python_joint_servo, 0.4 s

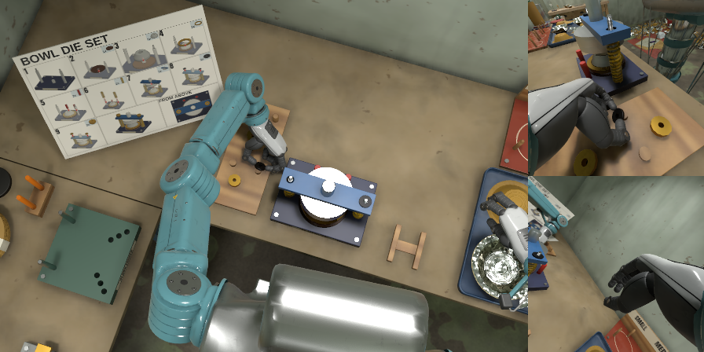R joints 45 95 -63 137 11 -9 69, 411 -256 250, 40 31 -86, 71 48 51, 19, tips 15 30 125, 23 64 125, 6 64 125. L joints 54 21 -46 40 78 -99 -74, 435 234 15, -49 17 -85, 7 99 16, 13, tips 17 -26 107, 18 -64 108, 6 -44 67. Torso joints 351. Base. Camera 18 75 1489, 26 9 -96, 30 -95 -1
right.servo_j([0.794, 1.666, -1.106, 2.386, 0.198, -0.165, 1.206])
right.gripper.move(0.019)
right.move_thumb(0.015, 0.030, 0.125)
right.move_index(0.023, 0.064, 0.125)
right.move_middle(0.006, 0.064, 0.125)
left.servo_j([0.949, 0.361, -0.798, 0.698, 1.366, -1.729, -1.286])
left.gripper.move(0.013)
left.move_thumb(0.017, -0.026, 0.107)
left.move_index(0.018, -0.064, 0.108)
left.move_middle(0.006, -0.044, 0.067)
torso.move(0.351)
base.move(0.000, 0.000, 0.000)

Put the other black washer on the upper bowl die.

right.servo_j([0.795, 1.666, -1.107, 2.387, 0.197, -0.165, 1.207])
right.move_middle(0.006, 0.063, 0.125)
left.servo_j([0.851, 0.512, -0.712, 1.142, 1.407, -1.737, -1.031])
left.gripper.move(0.010)
left.move_thumb(0.017, -0.028, 0.105)
left.move_index(0.018, -0.060, 0.107)
